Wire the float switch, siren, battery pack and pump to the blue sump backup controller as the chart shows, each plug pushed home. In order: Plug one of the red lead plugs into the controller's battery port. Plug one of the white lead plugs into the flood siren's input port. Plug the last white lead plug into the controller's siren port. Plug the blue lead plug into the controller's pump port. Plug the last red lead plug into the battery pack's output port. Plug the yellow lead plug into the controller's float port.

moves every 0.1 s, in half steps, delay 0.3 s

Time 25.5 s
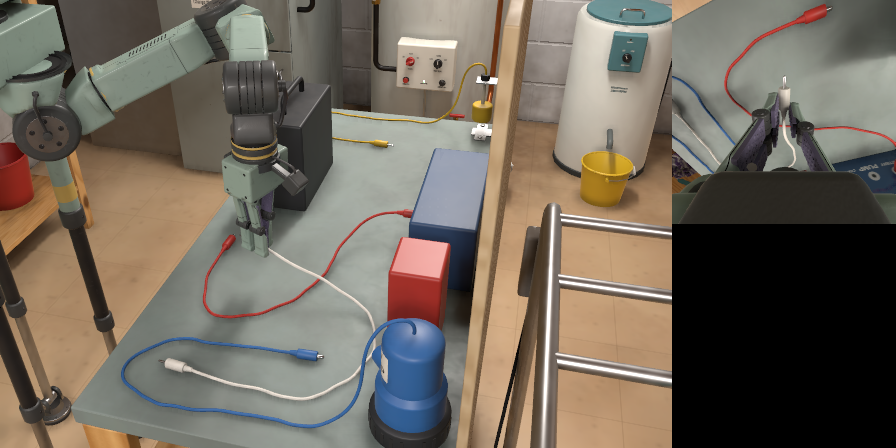C534 R470652467497600502562500579012e453600554

R511472496500538500500
R510472494500538500500
R512472493500540500500
R513472490500540500500e499488481
R514474488500538500500e497486482
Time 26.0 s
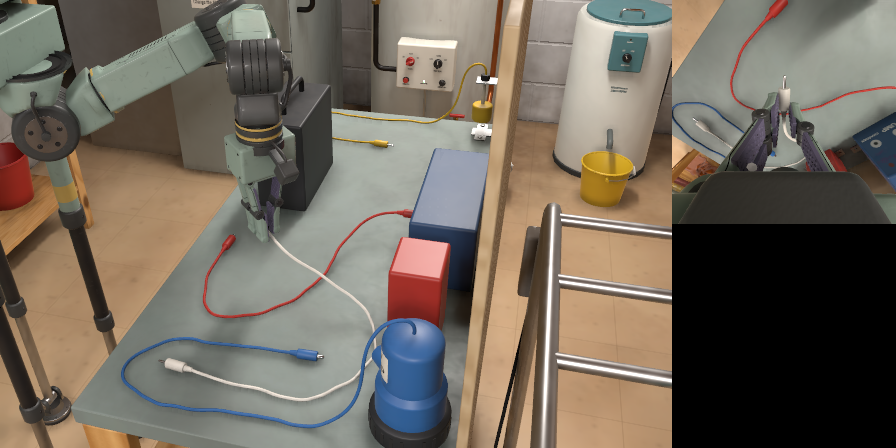C534 R473644466498600503586500552012e454600550

R516476485499540498500
R517482484499540498500
R521486483500538500500
R522490480500538500500
R524494480500540500500
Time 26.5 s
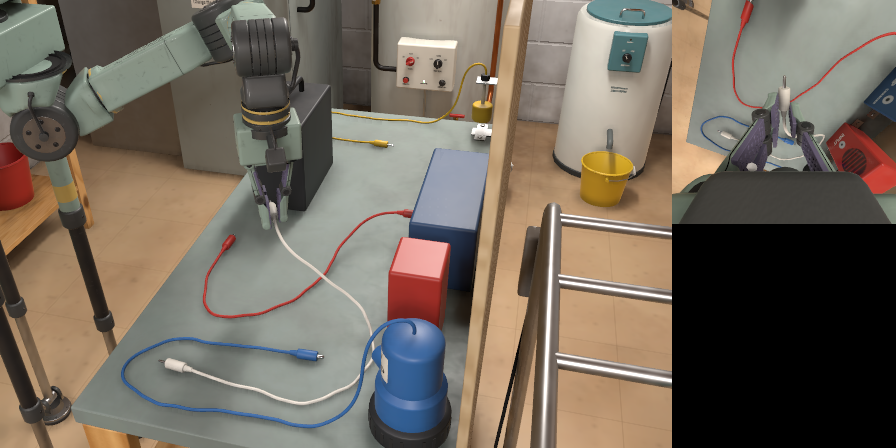C534 R477637463499600504598500517012e454598545

R525498481499540498500
R527500481499540498500
R527502481499540498500
R526504483500538500500
R526506483500538500500
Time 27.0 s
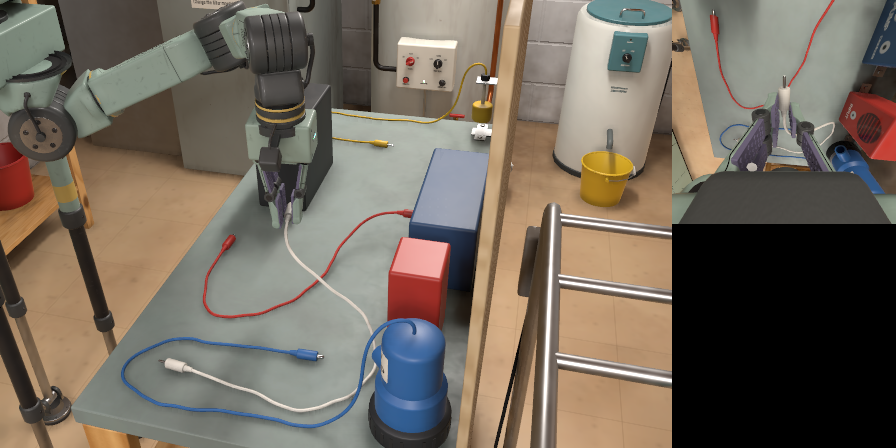C534 R483635458500600504598500482012e455600538

R526510483499540498500
R524512484499540498500
R524514484500540500500
R524514484500540500500
R522518485499540498500
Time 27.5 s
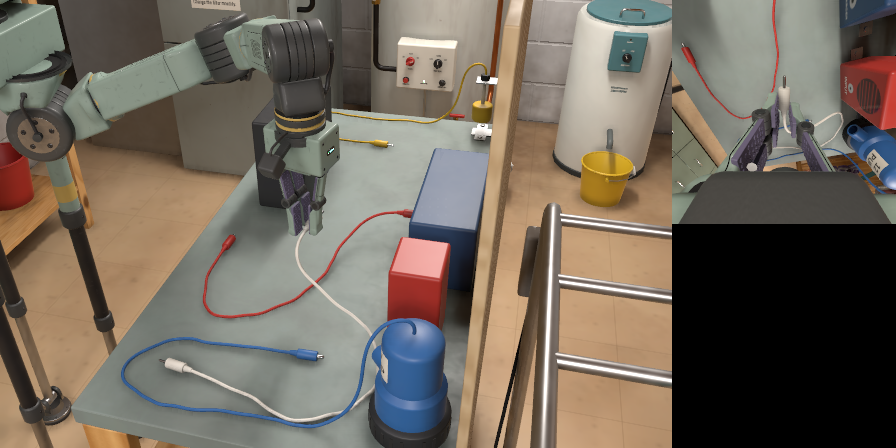C534 R490636454502600503585500447012e456602531

R520520485499538498500
R519522488500538500500
R516524487500540500500
R514524488499540498500
R513526488499540498500
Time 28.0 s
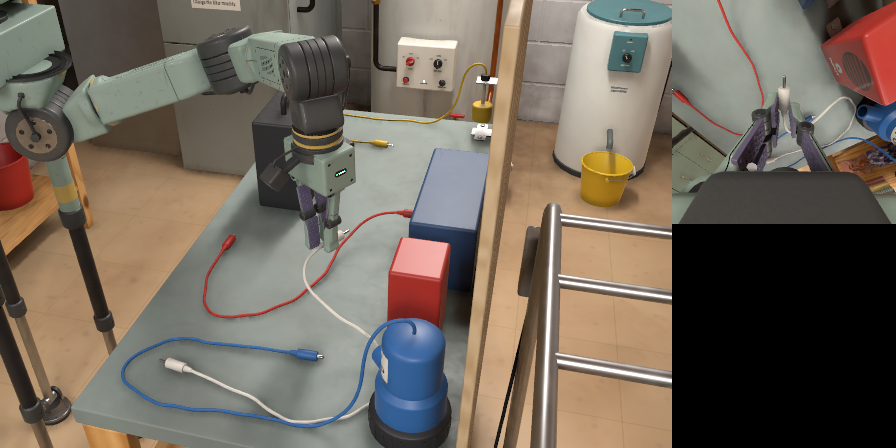C534 R495640450503600502561500421012e457606526

R511528491500540500500
R511528491500540500500
R510528492500538500500
R509530490500538500500
R509528490500538500500
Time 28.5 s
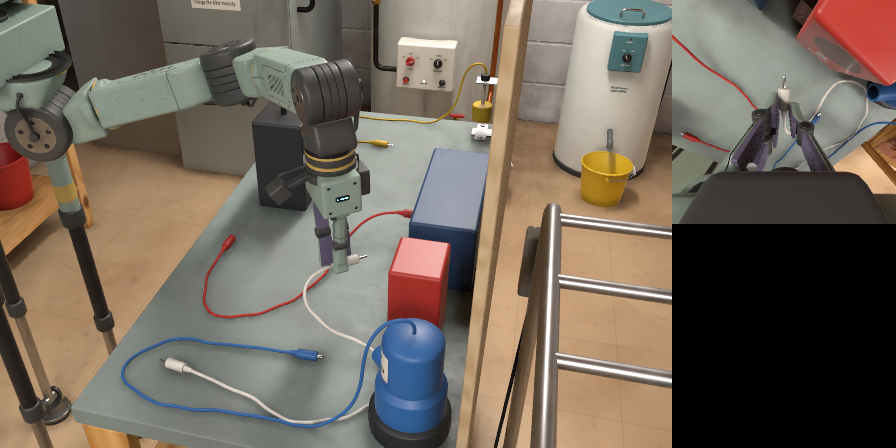C534 R499647447504600501528500404012e458610524

R510528492500540500500
R510528494500538500500
R509520496499532498500
R507512497497526499500
R504504499498516501500
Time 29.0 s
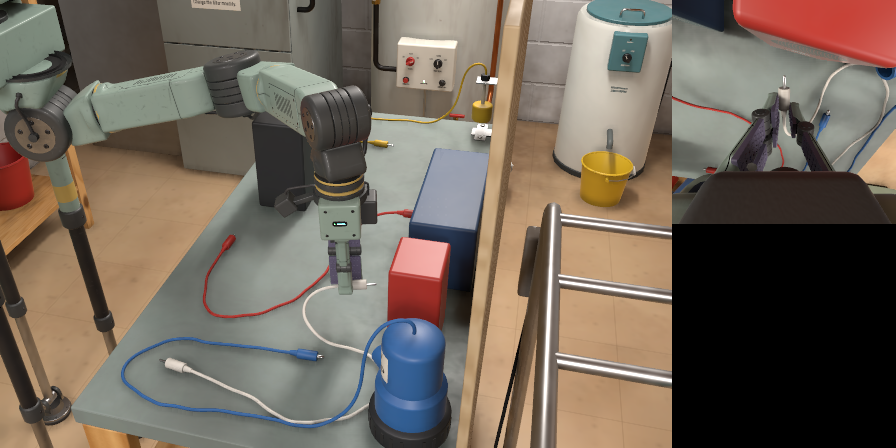C534 R502655444504600500492500400012e459614522

R502502499
hold
hold
R502500499
R510498498502498499500
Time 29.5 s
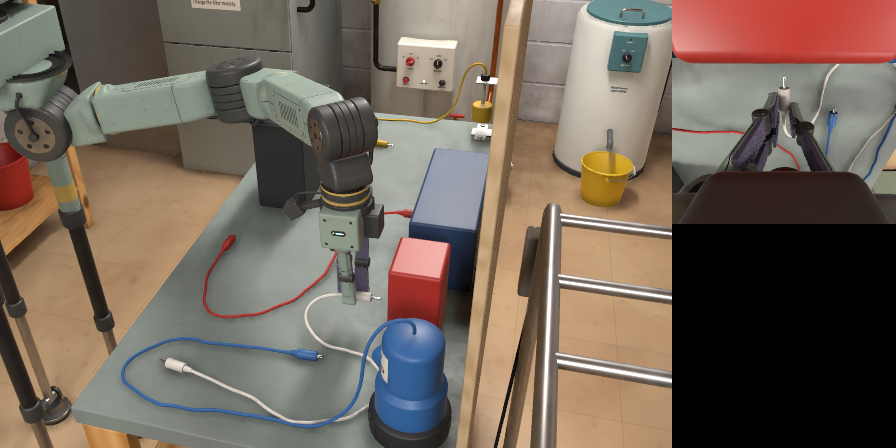C534 R504658443503600498473499404012e460616522

R519498494
R523500493
R525500492
R523500493
R525498492
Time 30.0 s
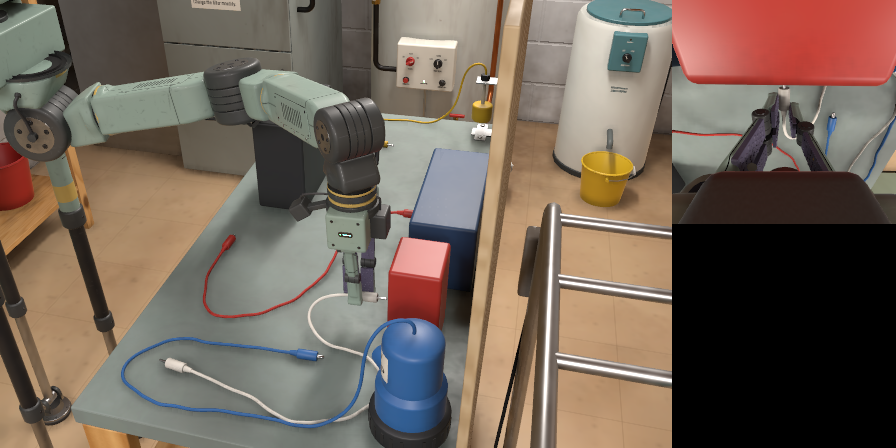C534 R506658443503600499474500404012e459616520

R521498494
R516498496
hold
hold
hold
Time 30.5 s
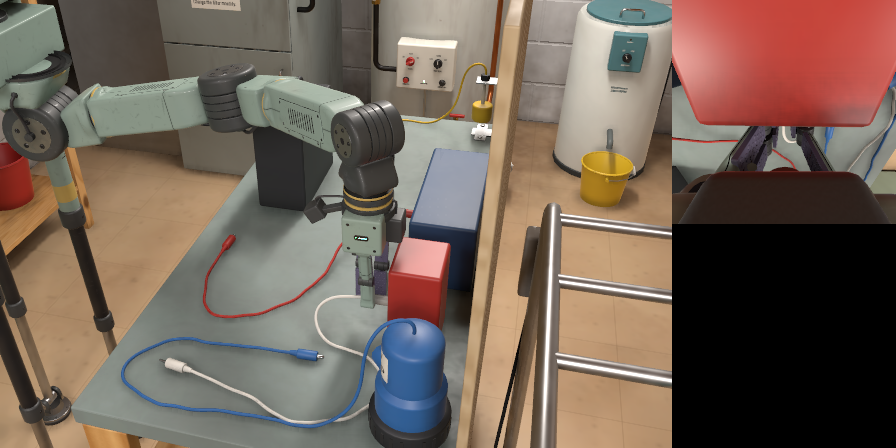C534 R510658441502600500474500404012e458616513

R510498498
hold
R512498497
hold
hold
R502500499499500498500
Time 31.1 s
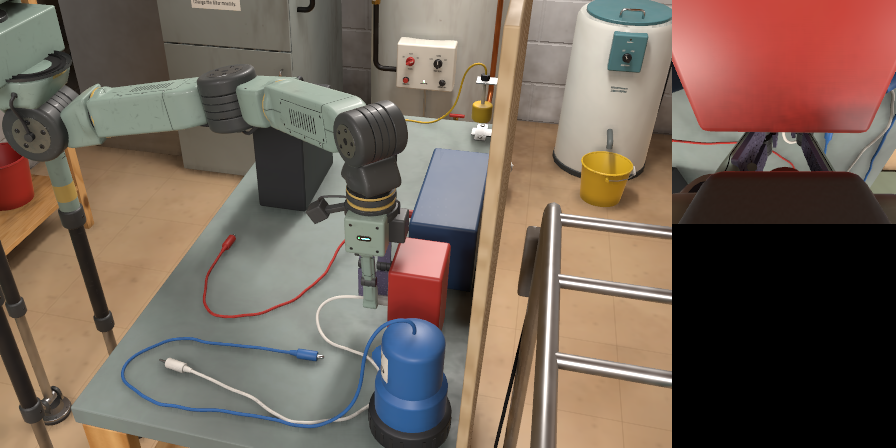C534 R511658441502600500474500404012e458616512

R502500499499500496500
R500500500
R500498500499500496500
hold
hold
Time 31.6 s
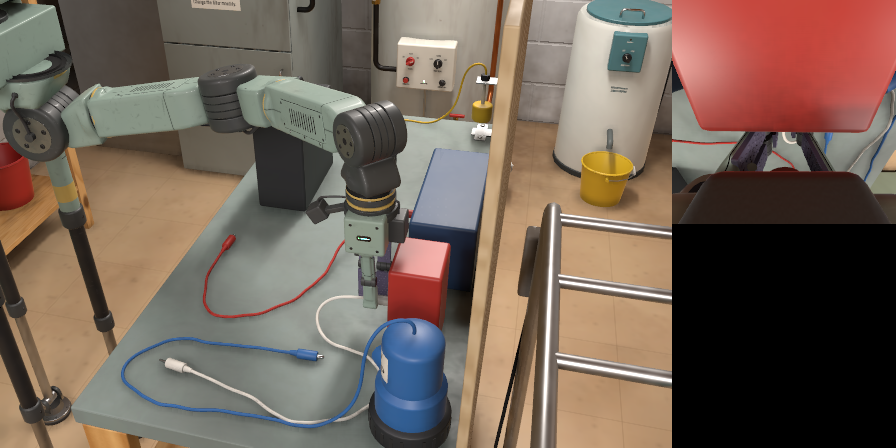C534 R511658441502600500474500404012e458616513

R498498501
R496498501
hold
hold
R500498500500500500500
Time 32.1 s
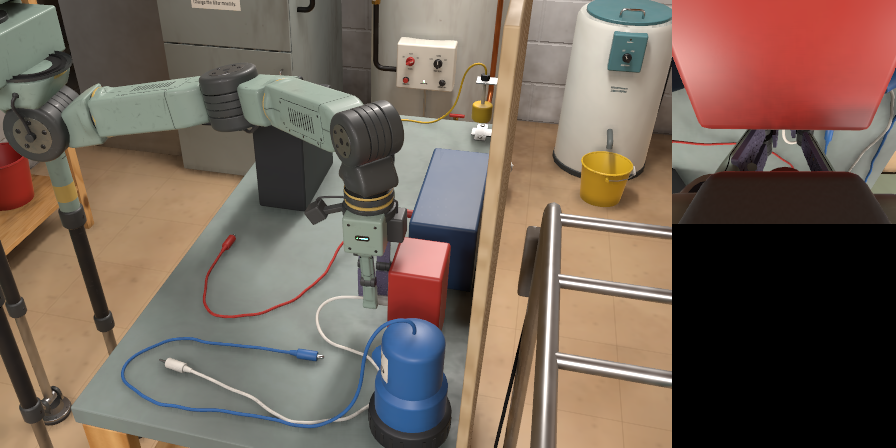C534 R511658441504600499474500404012e458616514

hold
hold
hold
R498500501500500500517
hold
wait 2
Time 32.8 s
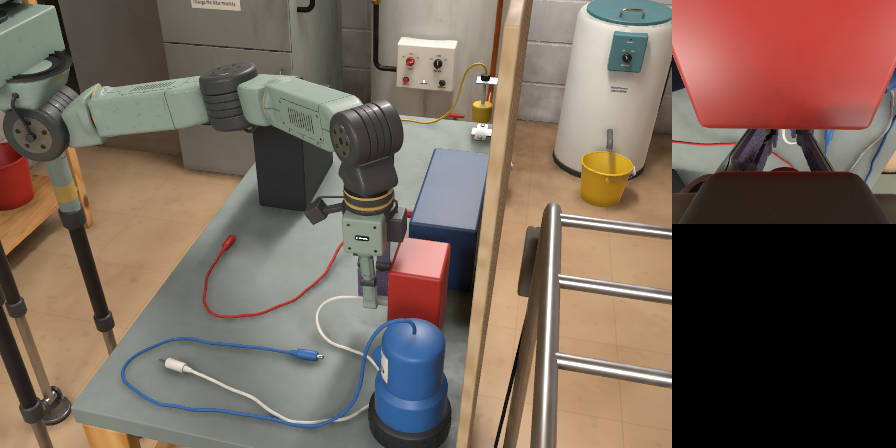C534 R511658441504600499474500404012e458616514

hold
hold
hold
R496496500500492500500
R492490501500482500500
R485486500500472500500
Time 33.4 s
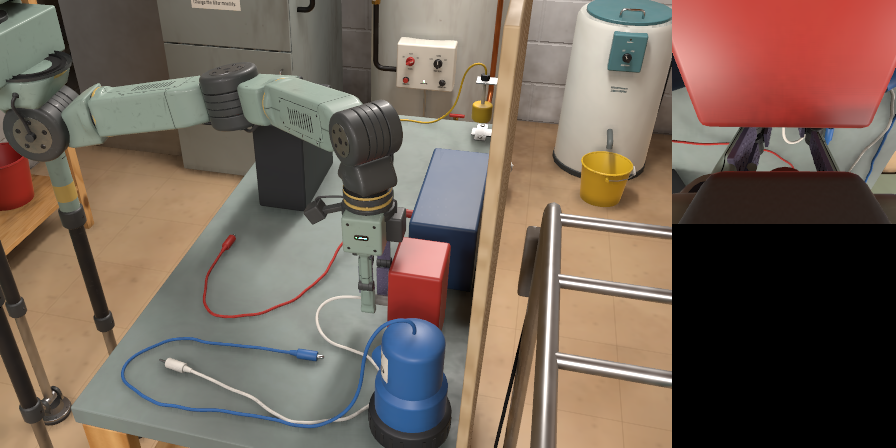C534 R511658441504600499474500404029e458616515

R477486496500466500509
R473488492500462500500
R471488492501460502500
R470492490501460502500
R470494490500462500500
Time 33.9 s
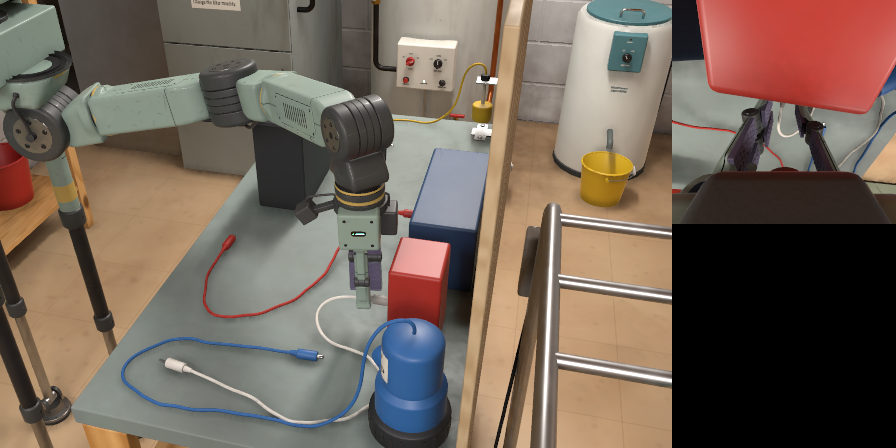C534 R507655441504600500492500400029e458614516

R468496491500460500500
R468496491500460500500
R470496490501460502500
R470496490501460502500
R470498489500460500500
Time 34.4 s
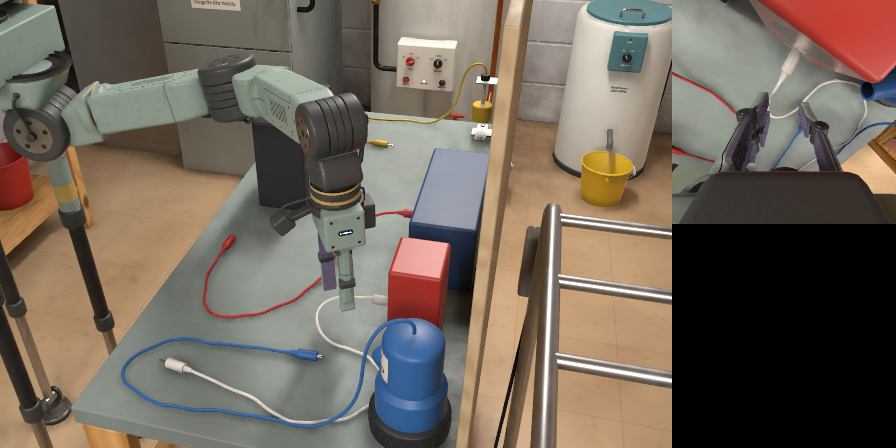C534 R500653439504600501528500404038e458613517

R470498489500462500500
R470498489500460500500
R470500489500460500500
R470500490500462500500
R470500490500462500500
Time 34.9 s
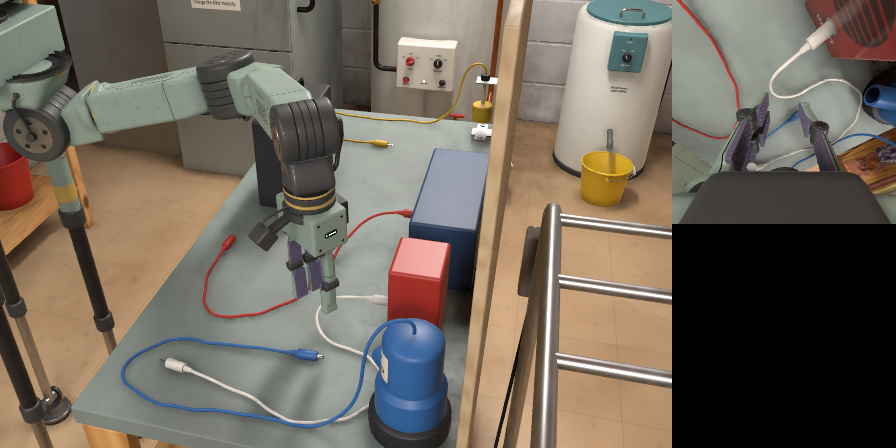C534 R491653436503600503561500421038e458611516

R470500489498460501500
R470500489498460501500
R470500489501460502500
R468500489501462502500
R468502489500462500500
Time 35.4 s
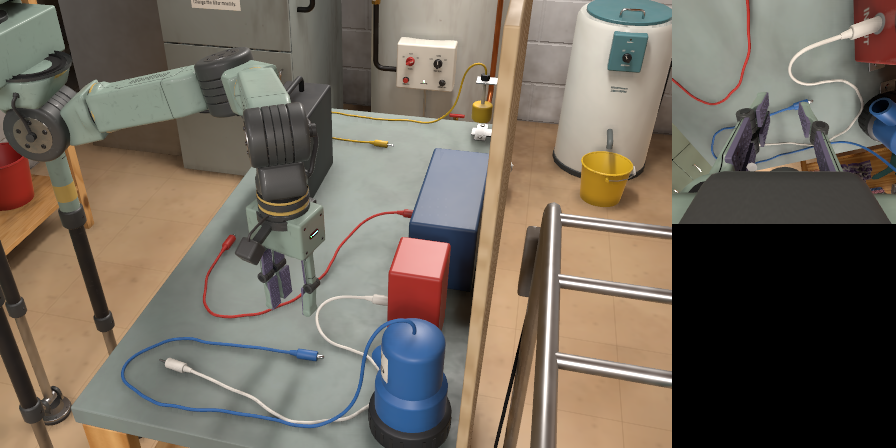C534 R483652433502600503585500448038e457610516

R470500490500460500500
R470500489500460500500
R470498489500460500500
R468498489500460500500
R470498489500460500500
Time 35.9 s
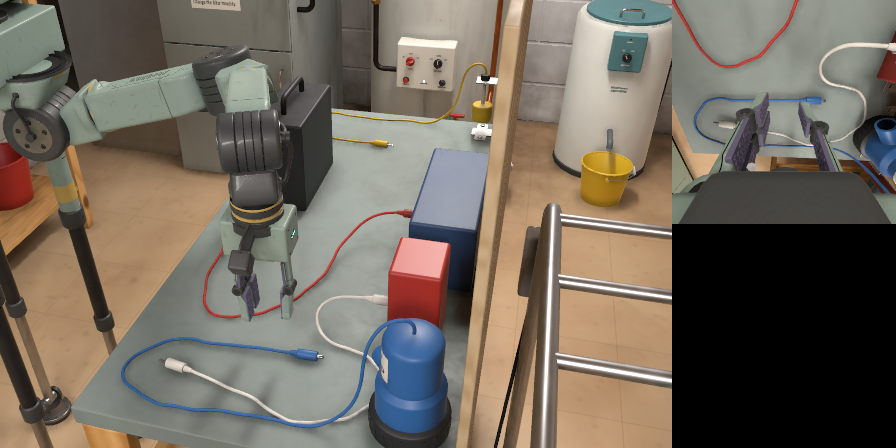C534 R475653430500600503598500482038e457609515

R470500489500462500500
R468500489498460501500
R470500490498460501500
R470498490500460500500
R470500489501460502500e498500490
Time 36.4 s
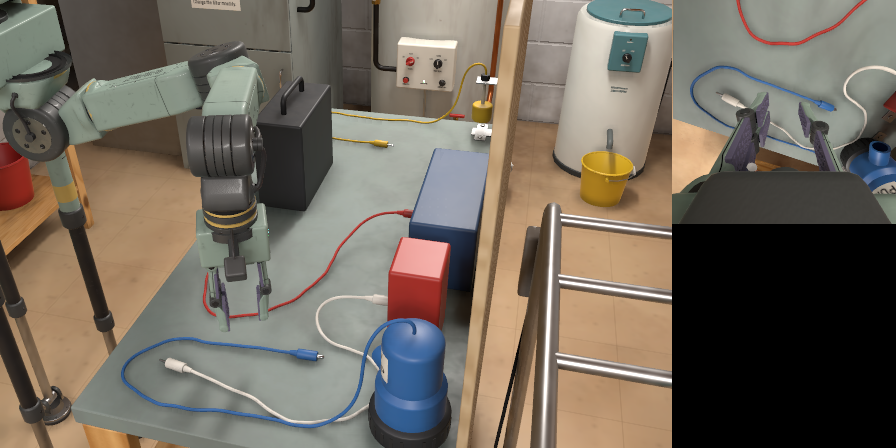C534 R467652427499600503598500518038e456607513

R470500489501462502500
R470502489500462500500
R470500489500460500500
R468500489500460500500
R470502490500460500500
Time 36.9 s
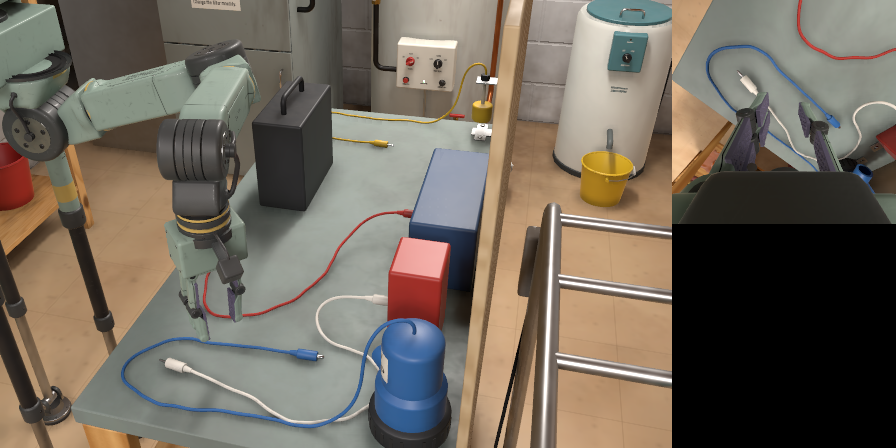C534 R459652425498600503585501553038e455606512

R470502490500460500500
R470502490500460500500
R475504491500466500500
R484506493500474500500
R494504496498484501500
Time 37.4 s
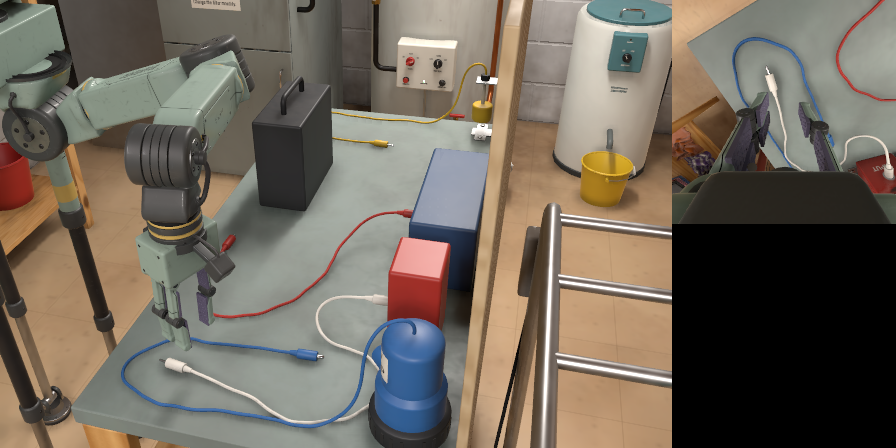C534 R451653422497600502560500580038e454603510

hold
R501500502500498500500
hold
hold
R499508498
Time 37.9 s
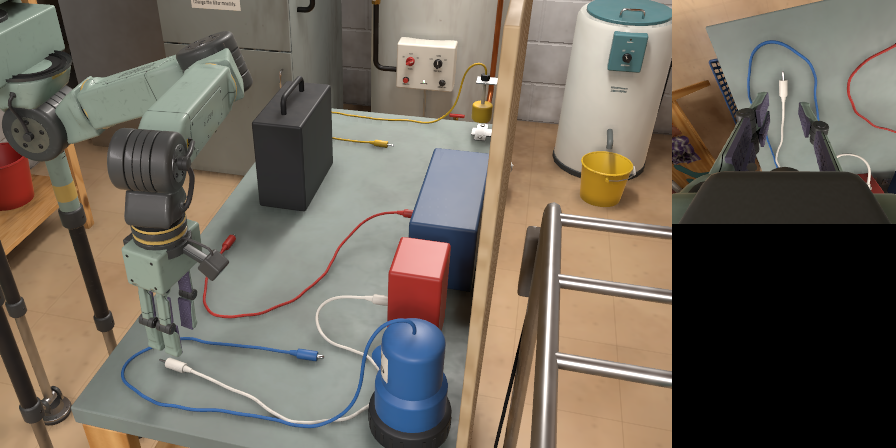C534 R447654420497600501543501590038e453602510

R501516497
R501532497
R501546497
R501552497501500502500
R501548497
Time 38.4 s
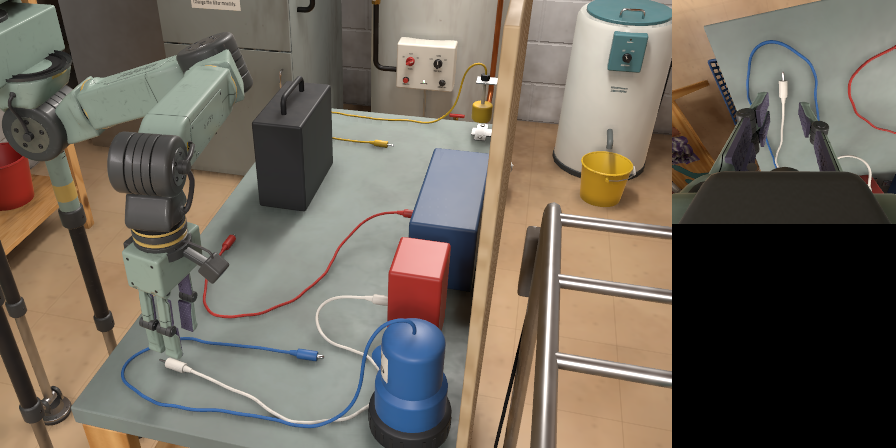C534 R447655420497600501543500590038e453603509

R502538499
R500522500
R500510500
R500504500
hold
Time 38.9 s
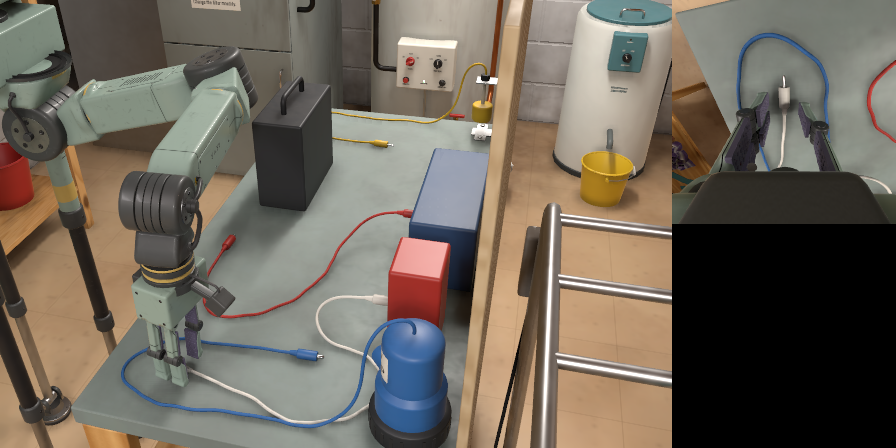C534 R447667420496600502543500590038e455608509

R500500500500500500462
hold
hold
hold
hold
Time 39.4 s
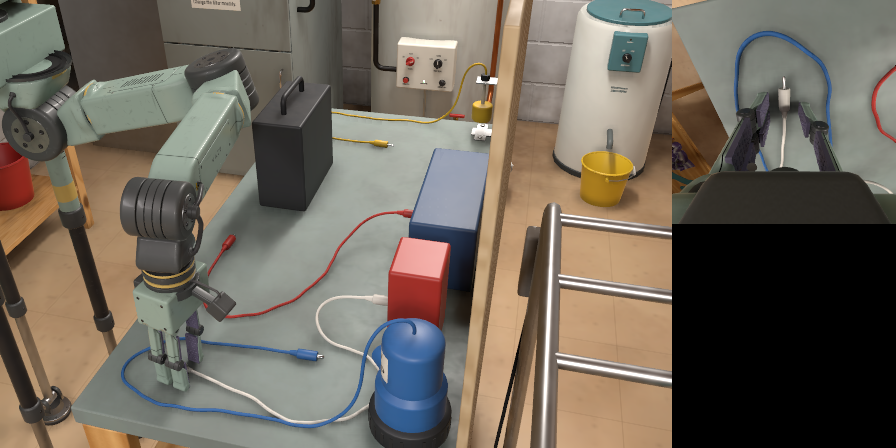C534 R447668419496600501543500590036e455609509

hold
hold
hold
hold
hold
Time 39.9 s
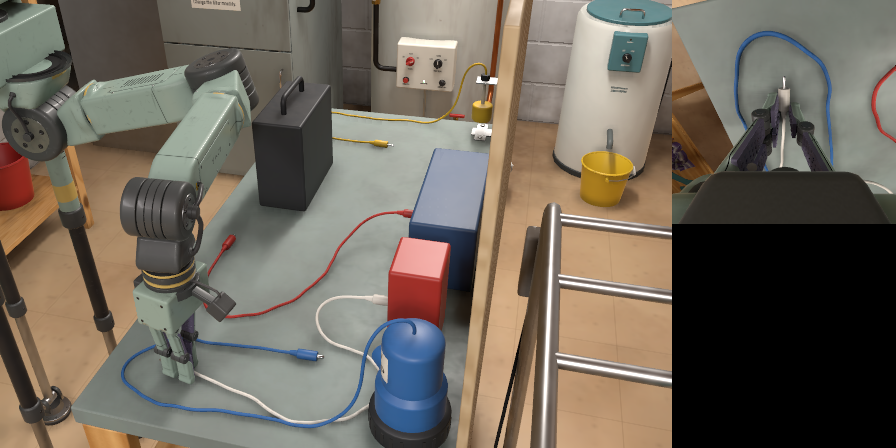C534 R447668419496600501543500590012e455609509

R504488500500508500500
R508474499500520500500
R514452497500530500500
R518436497500536500500
R522426502500540500500
R525426507500542500500
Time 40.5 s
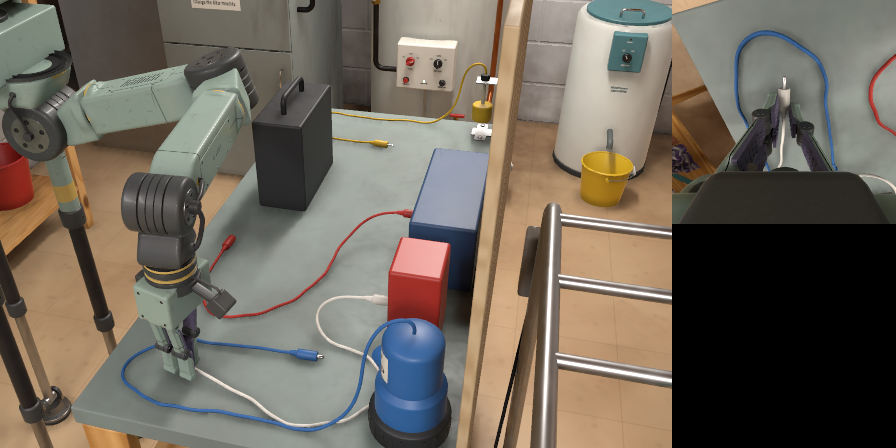C534 R448666419497600501549500587012e455608509

R525428514502540499500
R525428520501540497500
R524432527500538500500
R528432532500540500500
R530438537500540500500
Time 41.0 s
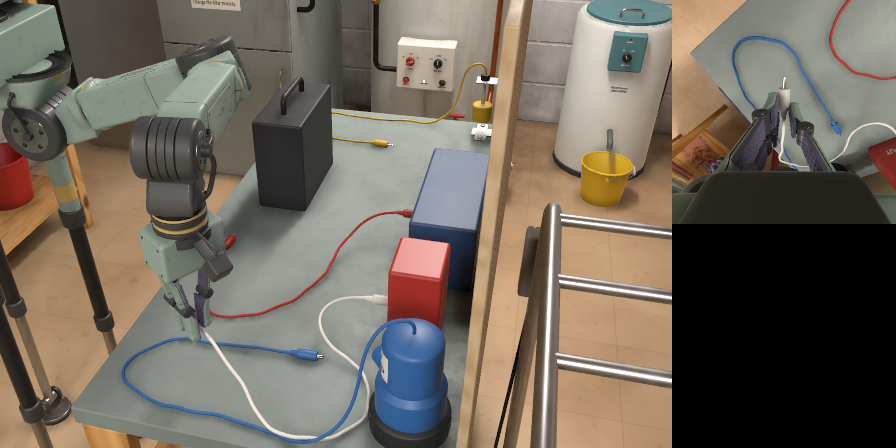C534 R454647421497600503576500565012e452602508

R531444539500540500500
R531448546502538499500
R535452550502540499500
R539458553500540500500
R542462556500540500500
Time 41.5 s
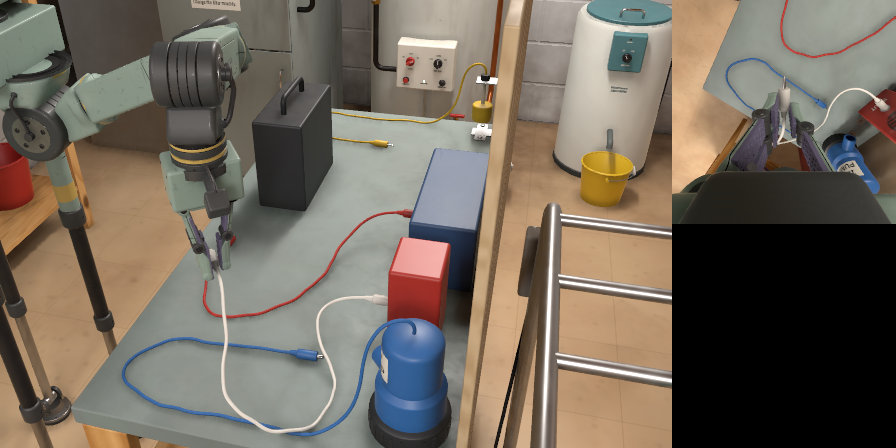C534 R461630429499600503594500533012e451596513

R543470558500538500500
R545476557502540499500
R545482559502540499500
R547486559500540500500
R549490562500540500500e500496543
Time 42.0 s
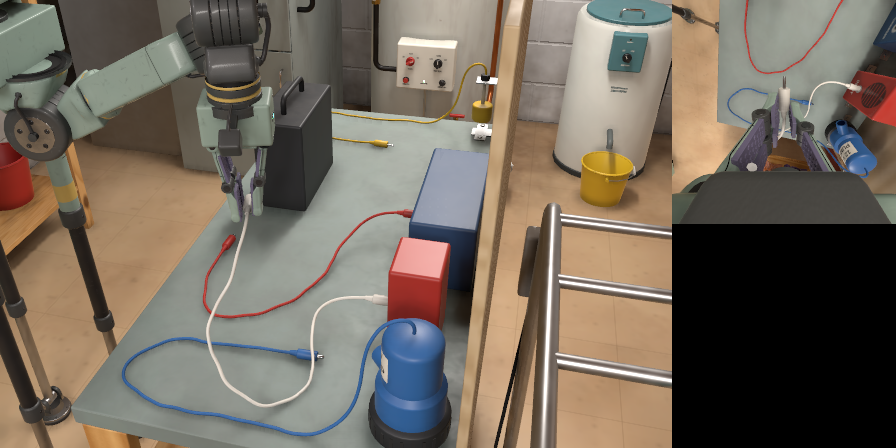C534 R472619444500600503600500497012e452594523

R548494560500538500500e497494542
R548498560502540499500e498500542
R548504560500540500500e501506540
R549508562500540500500
R546512561500538500500
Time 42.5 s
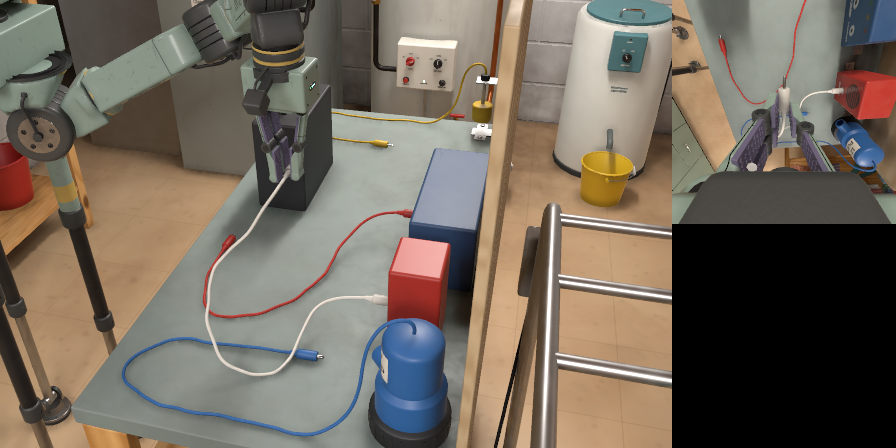C534 R484616460501600503592500461012e452593534

R546518561502540499500
R547524559502540499500
R544528556500540500500e496506538
R542534556500540500500e494504543
R540538555499540498500
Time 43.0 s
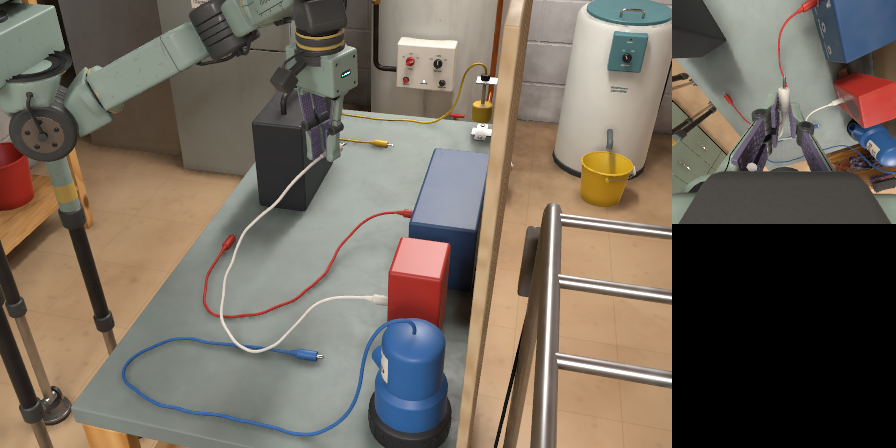C534 R497618476502600502572500431012e453597544

R538544552499540498500
R537550550500540500500
R533552545500538500500e498522533
R531558544500540500500e495514535
R527558541500540500500e496520532
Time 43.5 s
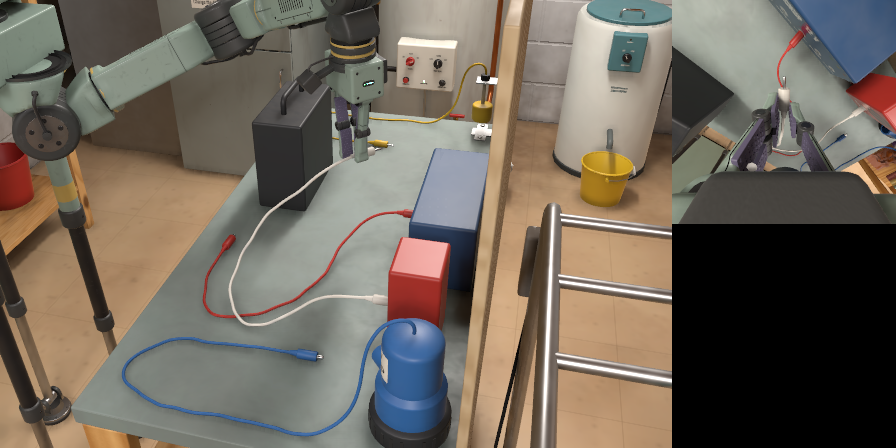C534 R508628491503600501542500409012e453601555

R527562541500540500500
R526564537500540500500
R524564533500540500500
R525562529500538500500
R522548521501532497500
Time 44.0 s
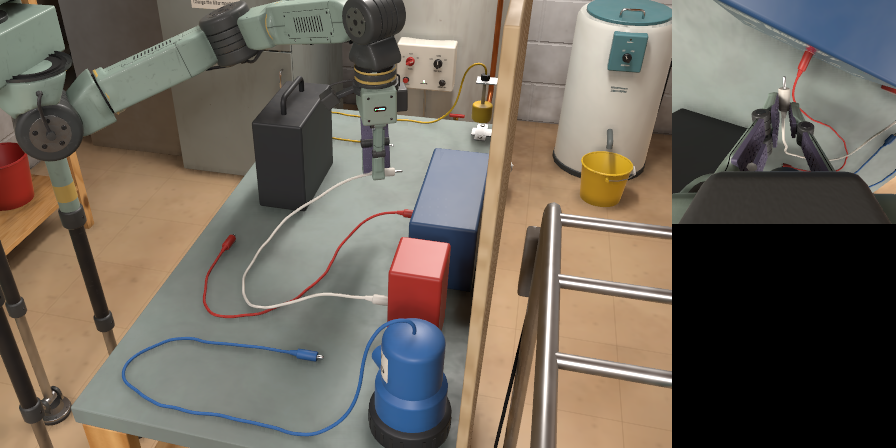C534 R516643502503600500507500400012e453608563

R515532511499526498500
R508514503500514500500
hold
hold
hold
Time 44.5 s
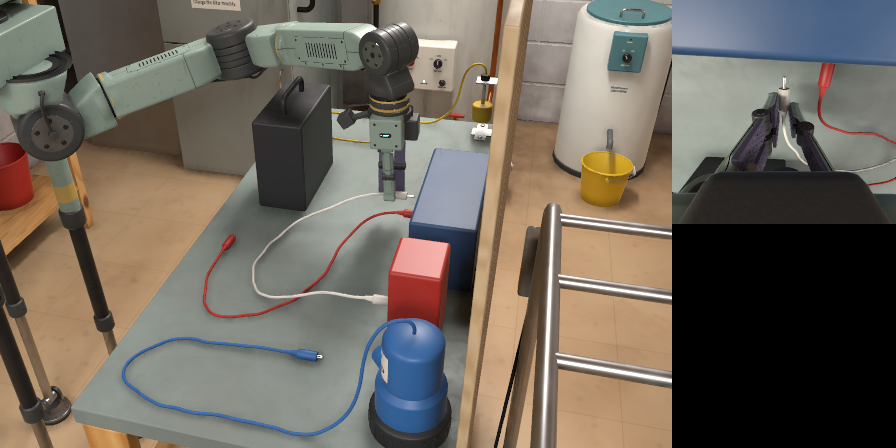C534 R522657509503600499475500403012e453616567

R501498497
R509498494500502500500
R518498491
R522498491501502497500
R523500493
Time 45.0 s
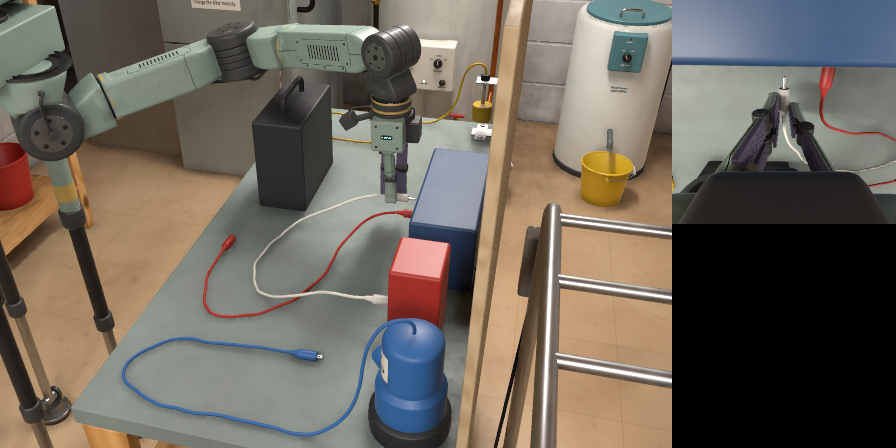C534 R523658509503600499474500404012e454616567

R521500494
R523500493
R520500492
R515500494
R511500496499500496500
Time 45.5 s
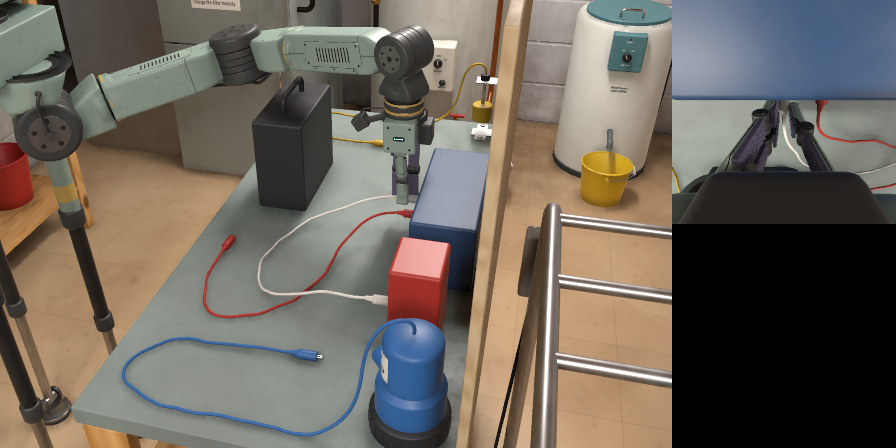C534 R528657507503600500473500404012e456616561

hold
R507500497
hold
R509500496
hold
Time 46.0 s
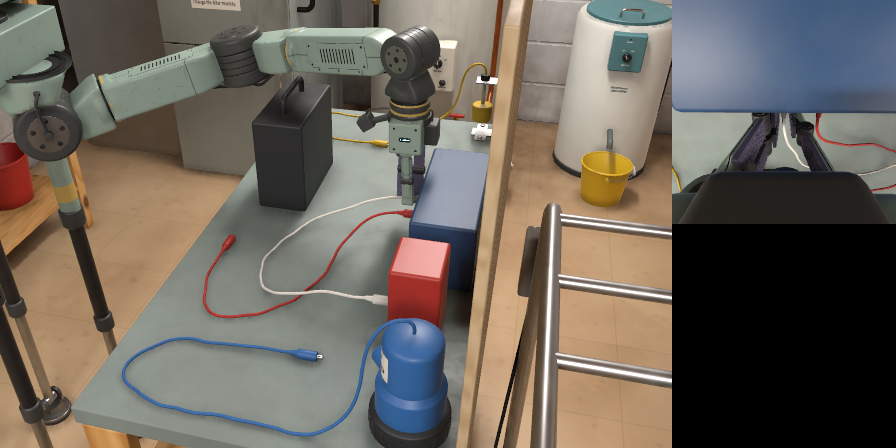C534 R529657506503600500473501404012e456616559

hold
R502500499499500498500
R501500497
R499500498
R497500499
hold
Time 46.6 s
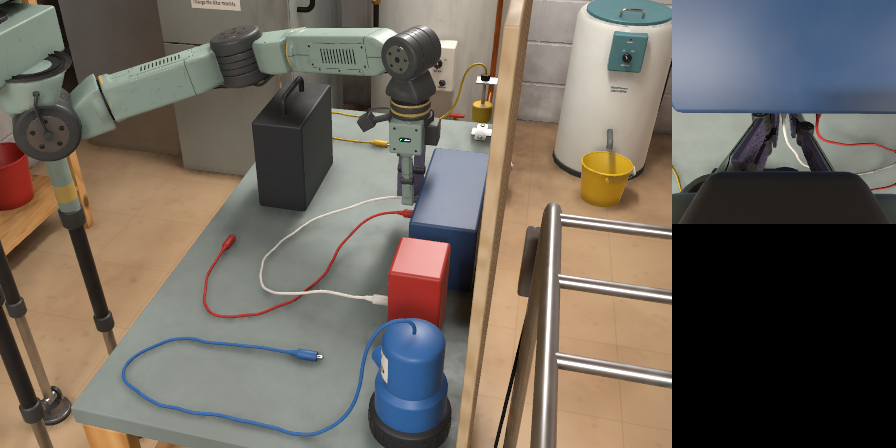C534 R529657506503600500473501404012e456616558

hold
R497500499500500500517
hold
hold
hold
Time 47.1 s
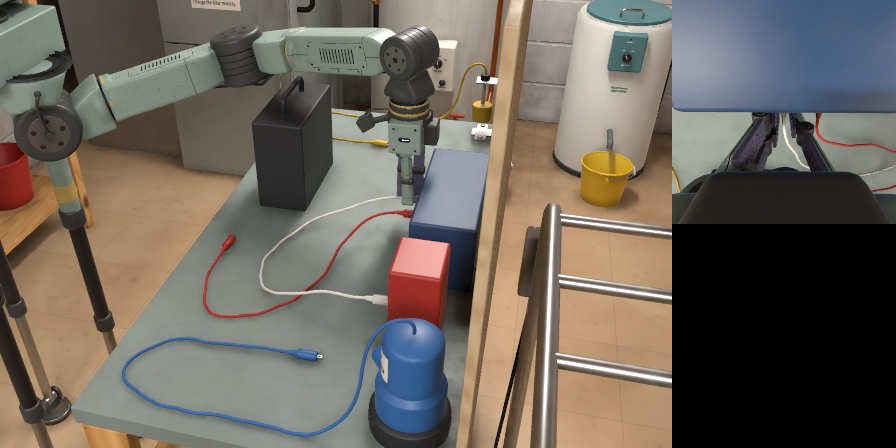C534 R529658506503600500473501404012e456616559

hold
hold
R498496501
R494484500
R485466500
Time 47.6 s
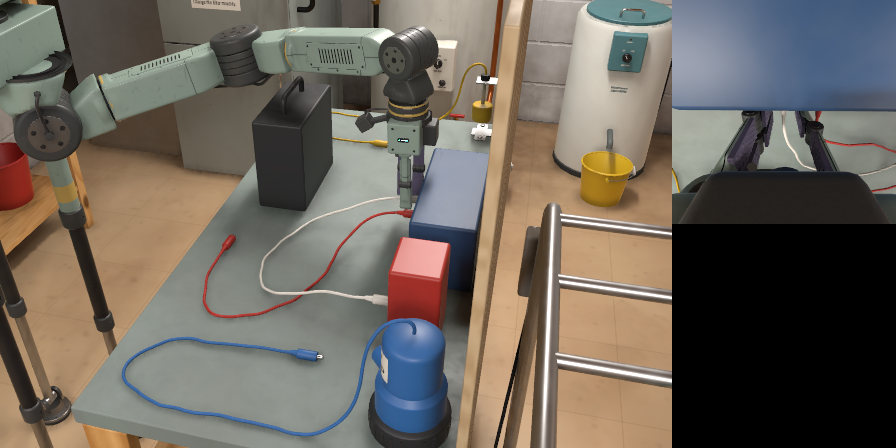C534 R529658506503600500473501404029e456616559

R471442492
R458426480498500501509
R446424462
R440434447500500500500
R439450430
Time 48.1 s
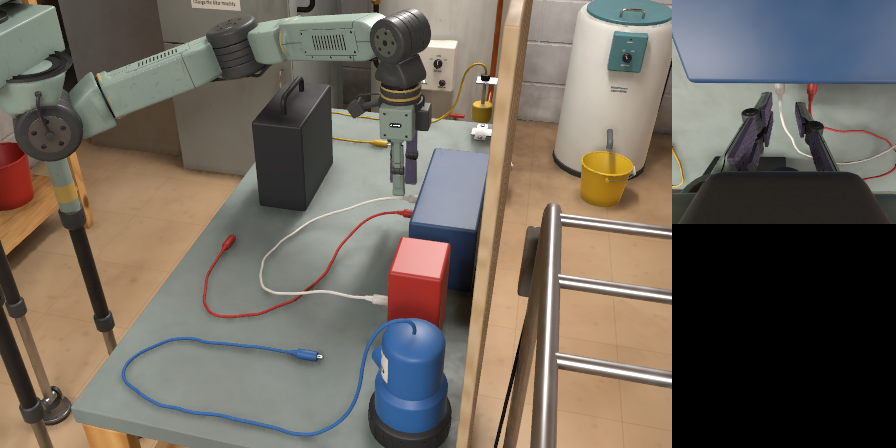C534 R525649505504600499473500404029e455612560

R443464422
R443478413
R446490410498498501500
R451502405
R455510404498498501500
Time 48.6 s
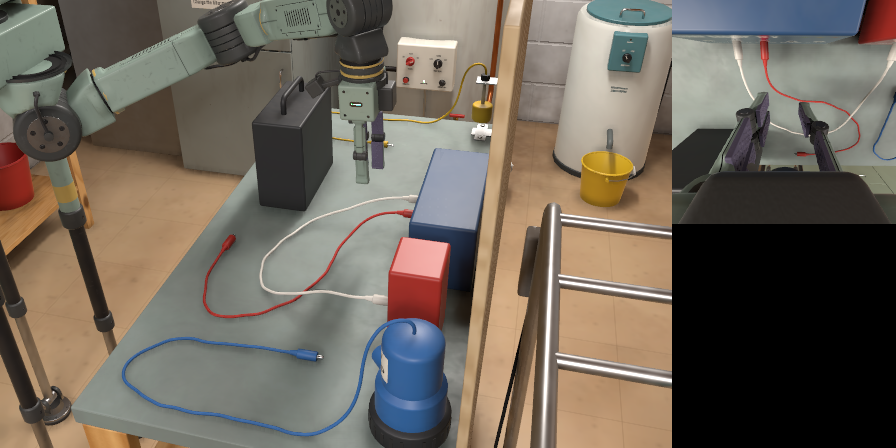C534 R509634489504600499473501404038e453604557

R457520405501498502500
R459526404
R463532403500498500500
R467536403
R468538405
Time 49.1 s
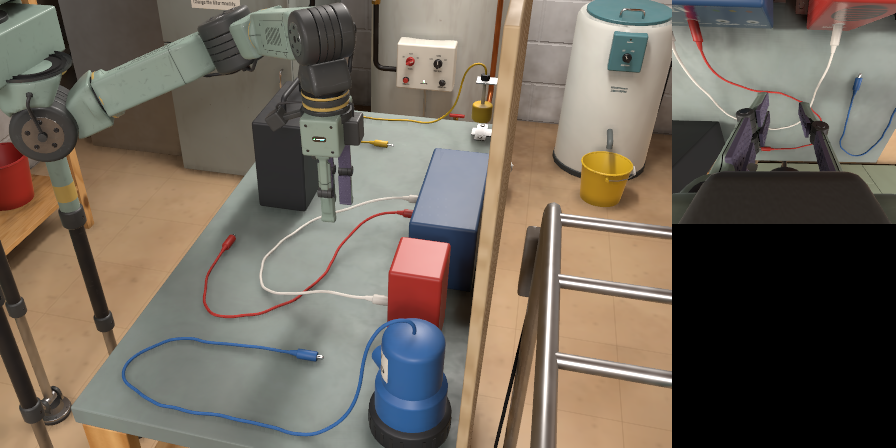C534 R496636464503600500475500403038e456602543

R470540409497498499500
R470544409
R472546414
R480538435
R488528460
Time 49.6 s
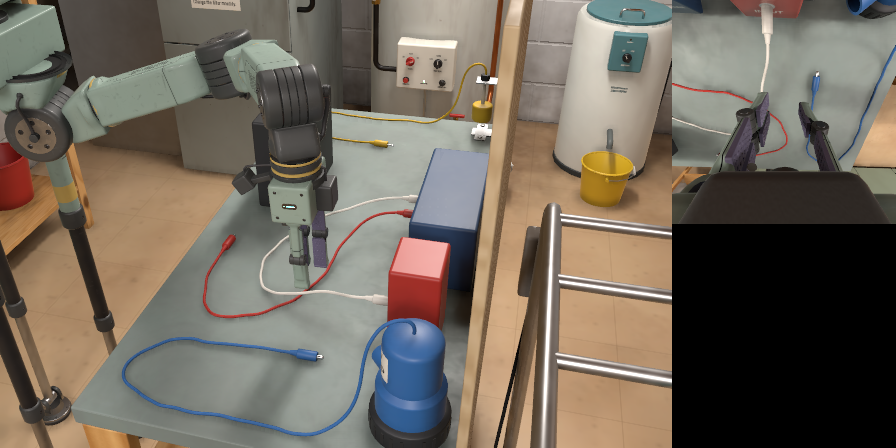C534 R488646439504600499477500403038e457606524

R495514483498498501500
R498504494
hold
hold
R502506499500502500500
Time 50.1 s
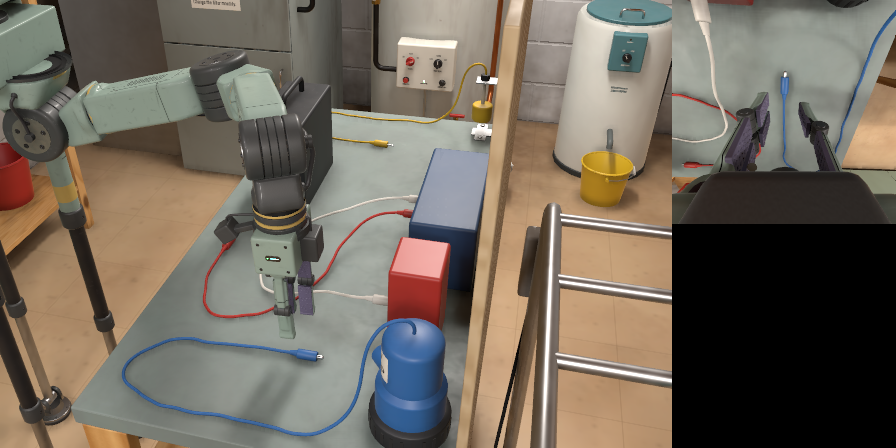C534 R484654426503600499477500403038e456610512

R502516499
R502532499500504500500
R503544501
R503552501500504500500
R502548499
R500538500
